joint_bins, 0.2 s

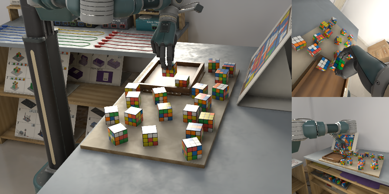R joints 90 31 -99 100 72 -116 154, 518 -137 117, 1 -1 -100, 7 -100 1, 38, tips 15 20 124, 24 73 125, 6 73 125, -11 42 56, -22 42 51. Torso joints 640. Base. Camera 942 -1361 657, -35 82 -46, 93 36 -6

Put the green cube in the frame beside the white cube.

127 125 130 126 132 126 134 60 128 128 128 128 128 128 128 128 128 128 128 128 128 128 128 128 128 128 128
